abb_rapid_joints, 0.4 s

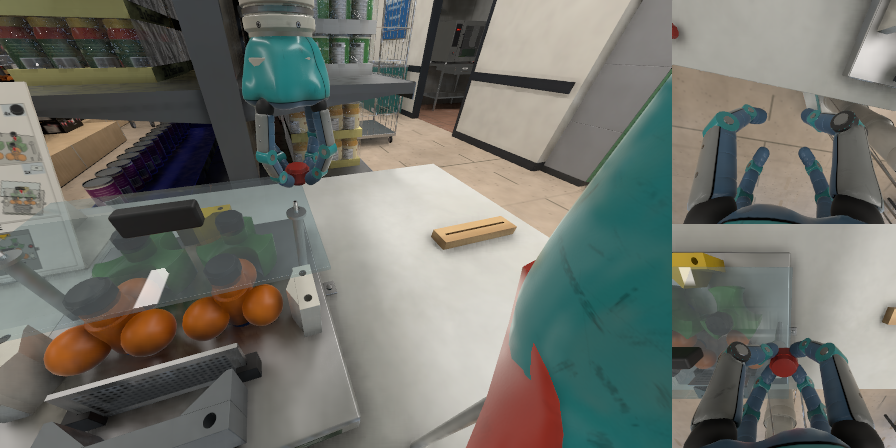R joints 72 61 -71 127 87 -86 -116, 350 -208 1007, -1 0 -100, -96 -28 1, 22, tips 0 -17 122, 18 0 122, 0 18 123, -18 0 122. L joints 55 86 -57 134 -91 83 0, 324 329 1015, 1 0 -100, 47 -88 1, 54, tips 0 33 123, 33 0 123, 0 -34 123, -33 0 123. Torso joints 518. Base. Head -45 38. Camera 137 -61 1125, 56 -56 -62, -71 -71 0
T_ROB_R: MoveAbsJ [72.4,61.4,-71.0,127.3,86.9,-85.8,-115.7], vmax, fine, tool0;
T_ROB_R: g_MoveTo 22.4;
T_ROB_R: Set_thumb [0.0,-17.5,122.3];
T_ROB_R: Set_index [17.6,0.0,122.3];
T_ROB_R: Set_middle [0.0,18.3,122.7];
T_ROB_R: Set_ring [-18.3,0.0,122.2];
T_ROB_L: MoveAbsJ [54.9,85.5,-56.6,134.4,-91.2,82.9,-0.1], vmax, fine, tool0;
T_ROB_L: g_MoveTo 53.8;
T_ROB_L: Set_thumb [0.0,33.5,123.1];
T_ROB_L: Set_index [33.4,0.0,122.7];
T_ROB_L: Set_middle [0.0,-33.8,123.0];
T_ROB_L: Set_ring [-33.5,0.0,122.7];
Set_torso [518.1];
Set_base [0.0,0.0,0.0];
Set_head [-45.1,37.9];

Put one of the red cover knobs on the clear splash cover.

T_ROB_R: MoveAbsJ [72.2,58.5,-71.9,127.6,85.3,-85.6,-118.3], vmax, fine, tool0;
T_ROB_R: g_MoveTo 7.8;
T_ROB_R: Set_thumb [0.0,-1.8,113.5];
T_ROB_R: Set_index [-5.3,0.0,109.3];
T_ROB_R: Set_middle [0.0,-5.8,108.5];
T_ROB_R: Set_ring [3.6,0.0,109.3];
T_ROB_L: MoveAbsJ [54.9,85.6,-56.5,134.4,-91.2,82.9,-0.2], vmax, fine, tool0;
T_ROB_L: g_MoveTo 53.9;
T_ROB_L: Set_thumb [0.0,33.6,123.0];
T_ROB_L: Set_index [33.5,0.0,122.7];
T_ROB_L: Set_middle [0.0,-33.9,122.9];
T_ROB_L: Set_ring [-33.6,0.0,122.6];
